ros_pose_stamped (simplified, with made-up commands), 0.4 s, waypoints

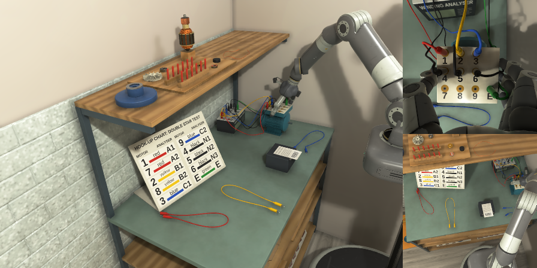R 642 -379 144, 37 -3 -93, -10 -100 0, 124, tips 0 -78 175, 30 68 178, 0 69 179, -30 69 179. Base. Camera 160 1200 910, 47 -73 -49, -86 -51 -6
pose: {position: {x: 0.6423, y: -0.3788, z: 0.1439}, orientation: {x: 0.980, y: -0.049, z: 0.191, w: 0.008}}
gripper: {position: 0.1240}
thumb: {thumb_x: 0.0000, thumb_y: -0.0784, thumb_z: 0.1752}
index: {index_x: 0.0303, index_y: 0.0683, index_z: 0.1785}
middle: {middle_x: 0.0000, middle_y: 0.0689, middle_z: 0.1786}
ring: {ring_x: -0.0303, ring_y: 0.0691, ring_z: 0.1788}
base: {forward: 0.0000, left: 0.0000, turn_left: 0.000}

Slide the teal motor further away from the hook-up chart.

pose: {position: {x: 0.6393, y: -0.3843, z: 0.1468}, orientation: {x: 0.980, y: -0.055, z: 0.192, w: 0.009}}
gripper: {position: 0.1088}
thumb: {thumb_x: 0.0000, thumb_y: -0.0533, thumb_z: 0.1802}
index: {index_x: 0.0303, index_y: 0.0623, index_z: 0.1805}
middle: {middle_x: 0.0000, middle_y: 0.0609, middle_z: 0.1806}
ring: {ring_x: -0.0303, ring_y: 0.0621, ring_z: 0.1808}
